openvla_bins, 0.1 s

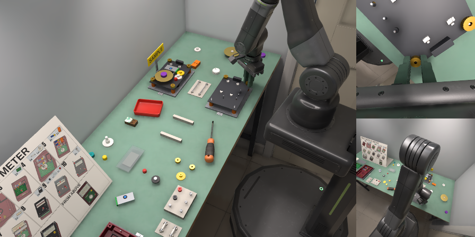R 294 -153 1345, 5 68 73, -46 -63 62, 17. Base. Camera 947, -5 -68 -73

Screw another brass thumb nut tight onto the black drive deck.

128 128 128 130 155 157 0 128 128 128
